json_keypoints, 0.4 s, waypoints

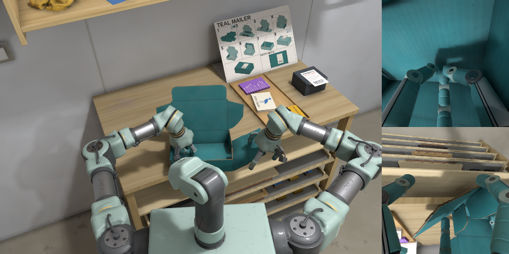R 512 -219 57, 21 20 -96, 6 98 21, 106, tips 0 -61 146, 53 31 147, -53 31 147. L 596 47 16, 21 -22 -95, -27 92 -28, 0, tips 0 2 145, 4 -7 146, -6 -6 147. Base. Camera -382 19 1061, 73 1 -68, -4 -100 -5
{"right": {"points": [486.0, -242.9, 172.1, 508.0, -280.9, 43.8, 515.2, -157.6, 70.8], "thumb": [0.0, -61.1, 146.4], "index": [53.0, 30.9, 147.0], "middle": [-53.0, 30.6, 146.9]}, "left": {"points": [571.2, 73.9, 130.5, 593.8, 56.4, 13.5, 599.2, 37.9, 19.0], "thumb": [0.0, 1.6, 144.6], "index": [4.4, -6.7, 145.7], "middle": [-5.6, -6.0, 146.9]}, "base": [0.0, 0.0, 0.000]}

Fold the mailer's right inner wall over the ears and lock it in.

{"right": {"points": [450.6, -198.1, 171.0, 492.5, -236.0, 47.7, 513.2, -116.4, 82.7], "thumb": [0.0, -61.2, 146.4], "index": [53.4, 31.1, 146.9], "middle": [-52.9, 30.5, 146.9]}, "left": {"points": [571.6, 74.7, 120.2, 587.7, 76.9, -2.9, 604.5, 18.0, 14.7], "thumb": [0.0, -23.9, 125.2], "index": [-28.0, 16.2, 113.4], "middle": [28.6, 16.0, 112.8]}}
